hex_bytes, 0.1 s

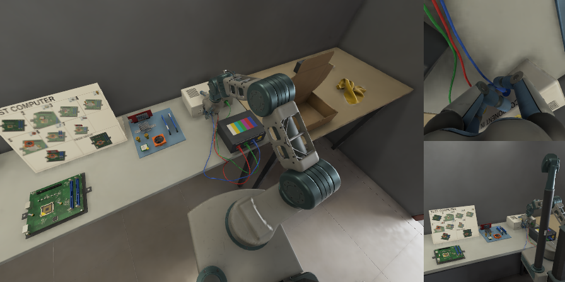R -9 682 660, -15 94 30, -41 -34 85, 79, tips 0 28 121, 10 0 154, 0 126 136, -10 0 155. Base. Camera 731, 0 82 57, 100 0 0

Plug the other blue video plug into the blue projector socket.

7FE81580880080080082A800800800800800800800800800800800800800800800
